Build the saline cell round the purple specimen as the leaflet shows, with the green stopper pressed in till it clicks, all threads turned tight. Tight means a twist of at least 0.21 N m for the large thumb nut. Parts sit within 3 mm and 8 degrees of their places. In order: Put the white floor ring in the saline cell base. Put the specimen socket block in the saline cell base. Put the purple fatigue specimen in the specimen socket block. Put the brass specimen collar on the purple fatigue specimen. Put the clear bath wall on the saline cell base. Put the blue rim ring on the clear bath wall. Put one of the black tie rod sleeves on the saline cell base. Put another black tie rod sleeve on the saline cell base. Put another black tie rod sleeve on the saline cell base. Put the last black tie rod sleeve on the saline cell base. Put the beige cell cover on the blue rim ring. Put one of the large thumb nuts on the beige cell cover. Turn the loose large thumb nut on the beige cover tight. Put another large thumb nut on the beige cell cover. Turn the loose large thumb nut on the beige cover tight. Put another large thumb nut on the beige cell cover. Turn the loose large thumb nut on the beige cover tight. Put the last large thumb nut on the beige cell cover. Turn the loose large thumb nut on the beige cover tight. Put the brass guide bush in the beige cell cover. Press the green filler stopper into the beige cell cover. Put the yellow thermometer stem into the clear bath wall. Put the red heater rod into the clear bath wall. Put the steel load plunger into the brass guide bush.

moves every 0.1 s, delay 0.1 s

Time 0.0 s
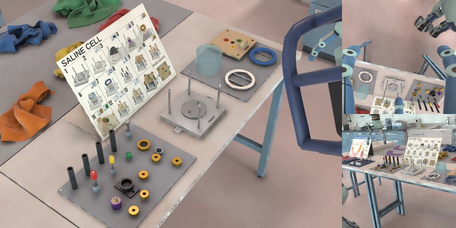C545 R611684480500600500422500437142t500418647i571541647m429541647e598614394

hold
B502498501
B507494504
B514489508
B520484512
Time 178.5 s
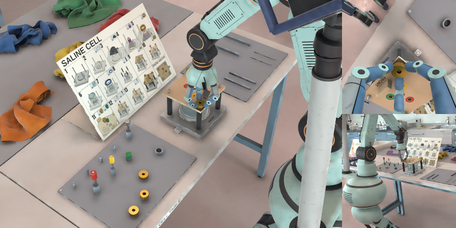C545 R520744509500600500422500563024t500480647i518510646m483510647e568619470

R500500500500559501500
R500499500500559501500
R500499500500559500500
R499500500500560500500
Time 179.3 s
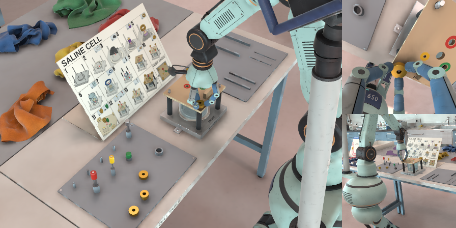C545 R520744509500600500577500564024t500480647i518510646m483510647e568619470

R500499500500559500500
R500499500500559500500
R500499500501558500500
R500499500501555500500
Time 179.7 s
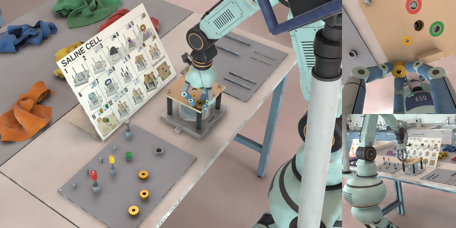C545 R520744509500600500598500481024t500480647i518510646m483510647e568619470

R500499500500535500500
hold
R500499500500502500500
hold
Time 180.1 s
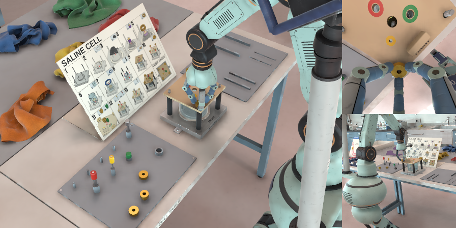C545 R520744509500600500587500451024t500480647i518510646m483510647e568619470

Rt500507497i493496497m508494496
R500499500500498500500t500502499i497499499m503498499
R500498500500495500500t500499500i501501500m499501500
R500497500500488500500t500497500i503502500m497502500
R500496500500478500500t500495500i505502500m496502500
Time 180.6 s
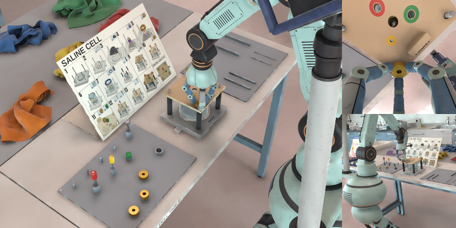C545 R520743509500600500590500457027t500479647i519512646m481511647e569619470

R500498500500463500500t500495500i505502500m495503500
R500500500500449500500i503501500m497502500
R500500500500443500500
R500500500500441500500
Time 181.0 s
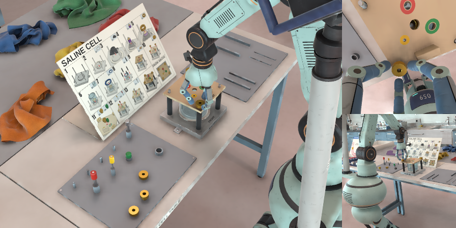C545 R520743509500600500599500517037t500474647i523513646m477513647e569618470

R501502500500442500500
R501503500500441499500
R500500500500441499500
R499498500500441500500
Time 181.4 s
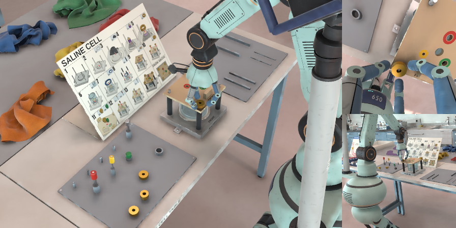C545 R520743509500600500549500587037t500473647i523513646m477513647e569619470

R500498500500443500500
R500499500500442500500
R500500500500442500500
R500500500500441500500
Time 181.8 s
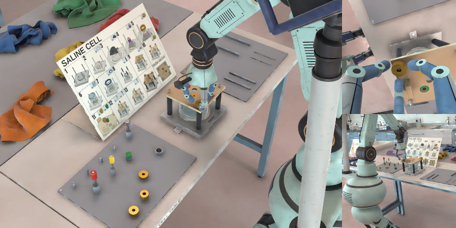C545 R520743509500600500464500593037t500473647i523513646m477513647e569618469

R500500500500442499500
R500500500500442499500
R500502500500442500500
R500503500500441500500
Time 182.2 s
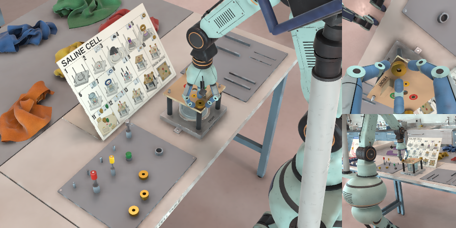C545 R520743509500600500405500532037t500473647i523513646m477513647e569618470

R500502500500441499500
R500501500500442499500
R500500500500442500500
R500500500500442500500
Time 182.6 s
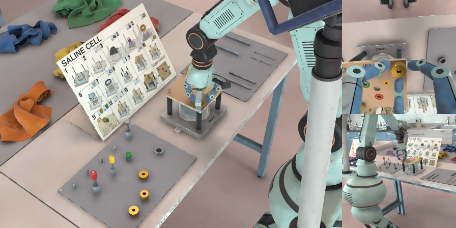C545 R520744509500600500415500447037t500473647i523513646m477513647e569619470

R500500500500441500500
R500500500500442500500
R500500500500441500500
R500500500501442500500
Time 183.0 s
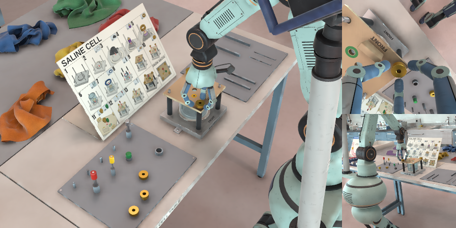C545 R520744509500600500486500401037t500473647i523513646m477513647e569619470

R500500500501441500500
R500500500500445500500
R500500500500467500500
R500500501500487500500
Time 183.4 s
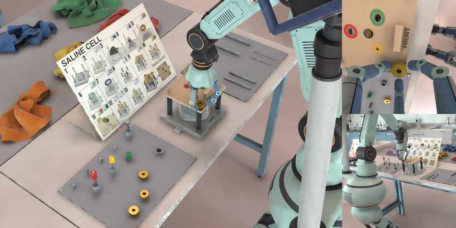C545 R520744509500600500562500422037t500473647i523513646m477513647e569619470

R500500500
hold
R500500500500501500500t500505500i496498500m505497500
R500500500500503500500
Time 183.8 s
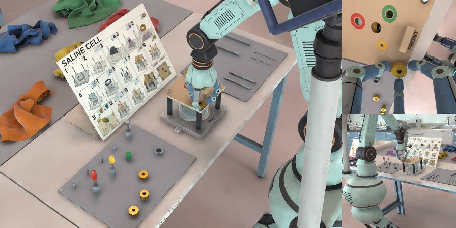C545 R520744509500600500566500425036t500474647i523513646m478513647e569619470

R500501500500505500500t500505500i496498500m505497500
R500501500500509500500t500505500i496498500m505497500
R500500500500517500500t500505500i496498500m501499499
R500500500500534500500t500501500i496498500
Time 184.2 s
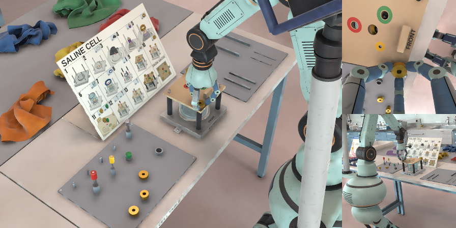C545 R520744509500600500554500416026t500479647i519511647m482511648e568619470

R500500500500550500500t500503498i496498498m505496497
R500500500500557500500t500507497i492496496m510494496
R500500500500559500500t500510495i489495494m513492494
R500500500500559500500
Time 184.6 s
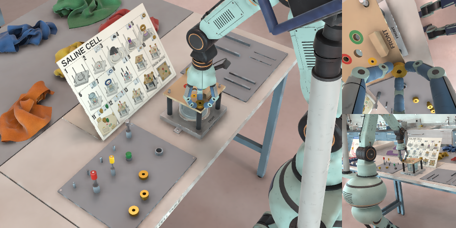C545 R520744509500600500477500403024t500480647i518510646m483510647e568619470

R500500500500560500500
R500499500500560501500
R500499500500560501500
R500499500500559500500
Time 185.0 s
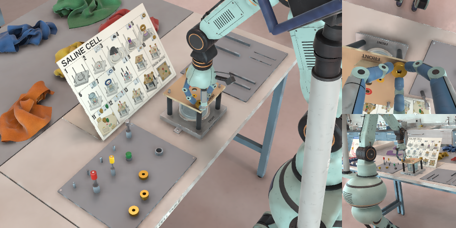C545 R520744509500600500409500458024t500480646i518510646m483510646e568619470

R500499500500559500500
R500499500500559500500
R500499500500560501500
R500499500500560501500
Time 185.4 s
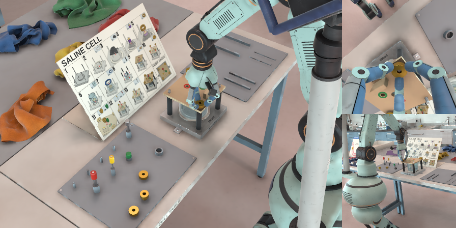C545 R520744509500600500410500544024t500480646i518510646m483510646e568619470

R500499500500559501500i489496495m511492495
R499499500500559500500
R499499500500560500500
R500499500500559501500
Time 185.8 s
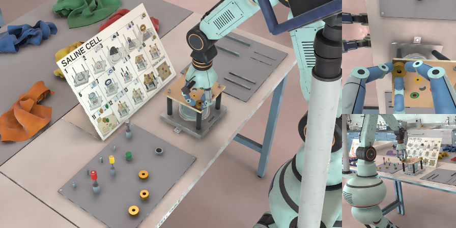C545 R520744509501600500478500598024t500480646i518510646m483510647e568619470

R500499500500558501500
R500499500500560501500
R500499500500559500500
R500499500500560500500
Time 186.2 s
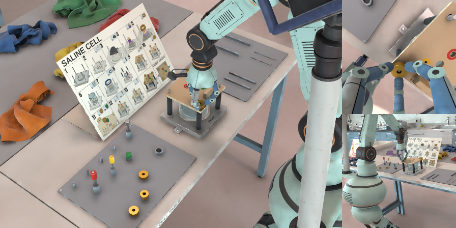C545 R520744509500600500562500579024t500480646i518510646m483510647e568619470

R500499500500559501500
R500499500500559501500
R500499500500559500500
R500499500500559500500
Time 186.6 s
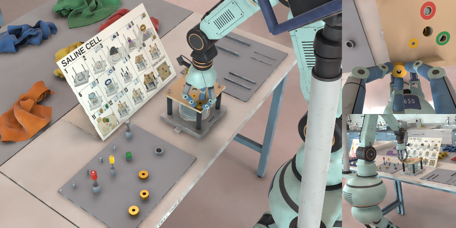C545 R520744509500600500600500502024t500480646i518510646m483510647e568619470

R500499500500555500500
R500499500500535500500
hold
Rt500507497i491497496m510493495
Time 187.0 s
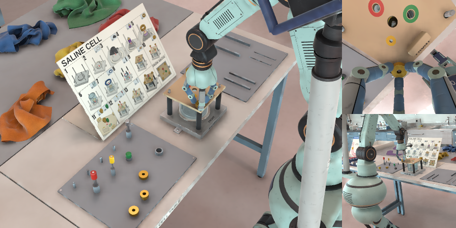C545 R520744509500600500587500451024t500480646i518510646m483510647e568619470

R500499500500500500500t500506498i492498497m508494496
Rt500505498i494498498m506495497
R500498500500498500500t500502499i498499499m502498499
R500498500501495500500t500499500i501500500m499501500
R501497500501488500500t500497500i503501500m497502500
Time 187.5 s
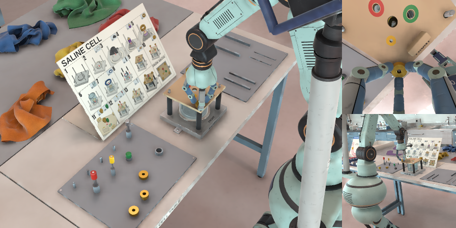C545 R520744509500600500589500454026t500479647i519511646m481510647e568619470

R501496500500478500500t500495500i504502500m496502500
R500498500500463500500
R500500500500449500500t500497500m497502500
R500500500500443500500
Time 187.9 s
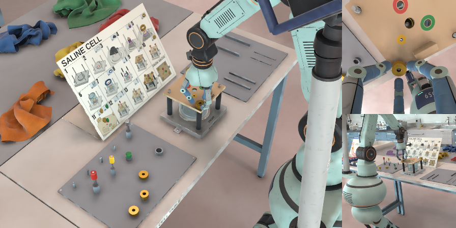C545 R520743509500600501600500506035t500474647i522513646m478512647e569618469

R500500500500442499500t500499500
R500502500500442499500
R500503500500441500500
R500500500500442500500
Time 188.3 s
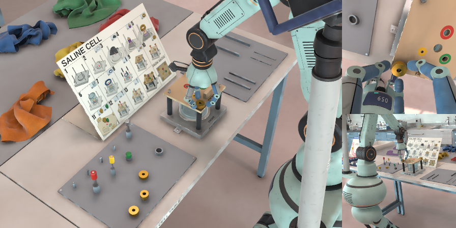C545 R520743509500600501559500580037t500474647i523513646m477513647e569619470

R500498500500441500500
R500498500500441499500
R500499501500442499500
R500500500500442500500
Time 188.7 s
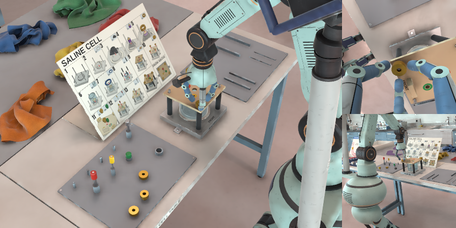C545 R520743509500600501475499597037t500474647i523513646m477513647e569618469

R500500500500442500500
R500500500500442499500
R500501500500441499500
R500502500500441500500
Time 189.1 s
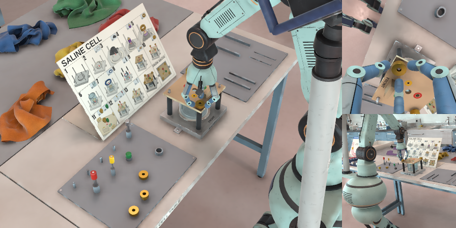C545 R520743509500600500409500542037t500474647i523513646m477513647e569618470

R500502500500442500500
R500502500500442499500
R500501500500441499500
R500500500500442500500
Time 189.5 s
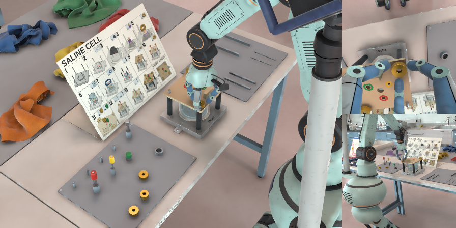C545 R520744509500600500410500457037t500474647i523513646m477513647e568619470

R500500500500442500500
R500500500500442500500
R500500500500441500500
R500500500501442500500
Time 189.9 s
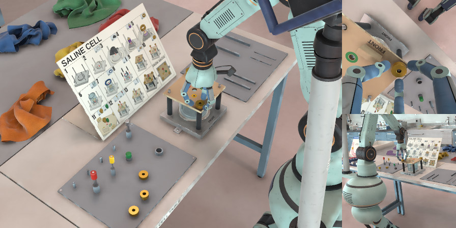C545 R520744509500600500475500403037t500474647i523513646m477513647e569619470

R500500500501441500500
R500500500500442499500
R500500500500445499500
R500500500500466500500
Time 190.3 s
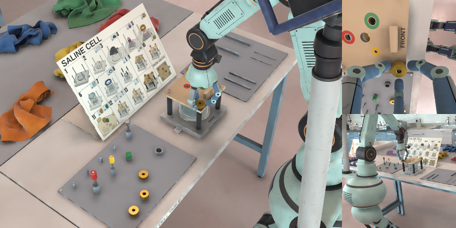C545 R520744509500600500557500418037t500474647i523513646m477513647e568619470

R500500500500487500500
hold
hold
R500500500500503501500t500505500i496498500m505497500
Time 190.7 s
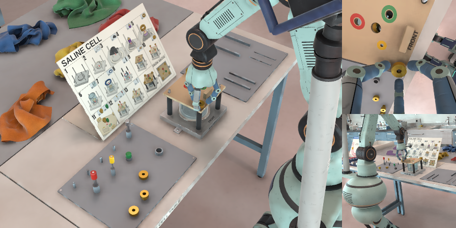C545 R520744509500600500566500425037t500474647i523513646m477513647e568619470

R500500500500505501500
R500500500500509500500t500505500i496498500m505497499
R500501500500517500500t500505500i496498500m506497499
R500501500500534500500t500505500i496498500m501499499
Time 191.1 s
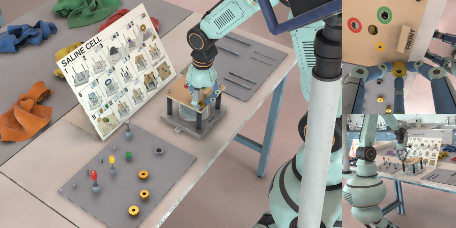C545 R520744509500600500554500416027t500479647i519511647m482511647e569619470

R500500500500550500500t500501499i498499499m502498499
R500500500500557500500t500504498i494497497m506495497
R500500500500559500500t500507496i490495495m510493495
R500500500500559500500t500509496i488494494m511492494
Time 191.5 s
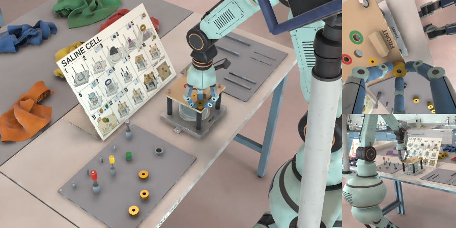C545 R520744509500600500476500403025t500480647i518510646m483511646e568619470

R500500500500559501500i489495495
R500500500500559501500m510493495
R500500500499559500500
R500500500499559500500
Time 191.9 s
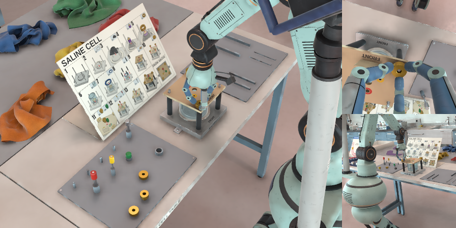C545 R520744509500600500409500458024t500480646i518510646m483510646e568619470

R500500500500558500500
R500499500500559500500
R500500500500559501500
R500500500500560501500
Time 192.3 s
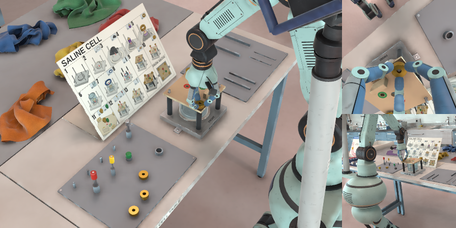C545 R520744509500600500410500544024t500480646i518510646m483510646e568619470

R500499500500559500500
R500500500500559500500
R500500500500558501500
R500499500500559501500
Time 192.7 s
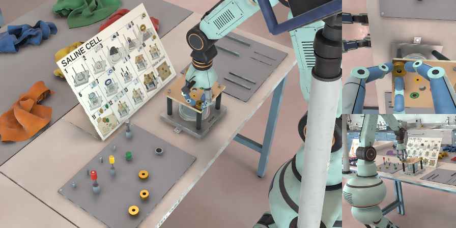C545 R520744509500600500476500597024t500480646i518510646m483510646e568619470

R500500500500560500500
R500500500500559500500
R500500501500559500500i489496495m509492496
R500500501500560501500
